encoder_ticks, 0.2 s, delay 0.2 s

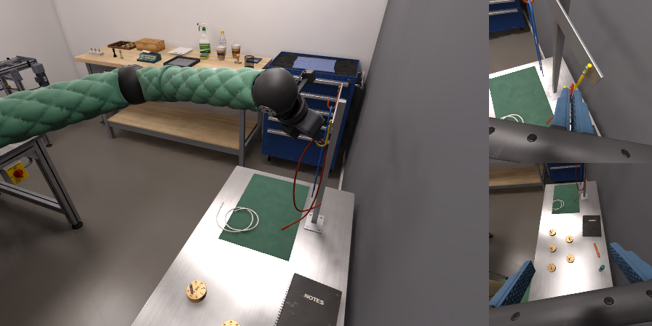R joints 82 26 -49 92 -74 85 -33, 801 33 613, -5 74 -67, 98 15 9, 110. L joints 89 71 -77 92 46 -90 -108, 845 728 458, 40 59 -70, 83 -56 0, 4. Torso joints 803. Camera 885 103 816, -28 75 -60, 94 35 1
2985,2342,1493,3089,1209,3021,1667,110,3061,2856,1176,3098,2572,1030,823,4,803

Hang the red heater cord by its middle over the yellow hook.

2985,2342,1493,3088,1209,3021,1666,110,3043,2861,1173,3108,2566,1041,840,0,803
